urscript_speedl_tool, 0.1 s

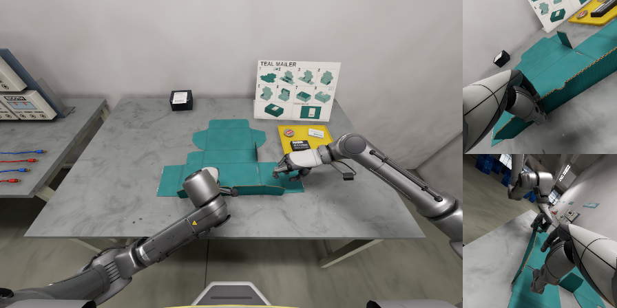R 188 564 367, -33 94 0, -94 -33 1, 27, tips 15 20 122, 16 81 124, 6 47 80, -11 44 72. L -64 612 351, 0 100 0, 3 0 -100, 0, tips 18 -43 121, 20 -57 121, 7 -47 74, -11 -43 65. Base. Head 0 49. Camera 670, 0 76 65, 100 0 0

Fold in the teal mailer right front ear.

speedl(in_tool([0.081, -0.086, 0.146, 0.02, -0.05, -0.09]), a=5) # right
rq_move(187) # right
set_thumb([0.000, 0.000, 0.000]) # right
set_index([0.000, 0.000, 0.000]) # right
set_middle([0.000, 0.000, 0.000]) # right
set_ring([0.000, 0.000, 0.000]) # right
speedl(in_tool([-0.001, 0.005, 0.019, 0.00, 0.00, 0.00]), a=5) # left
rq_move(255) # left
set_thumb([0.000, 0.000, 0.000]) # left
set_index([0.000, 0.000, 0.000]) # left
set_middle([0.000, 0.000, 0.000]) # left
set_ring([0.000, 0.000, 0.000]) # left
set_base([0.000, 0.000, 0.00])
set_head([0.00, 0.00])
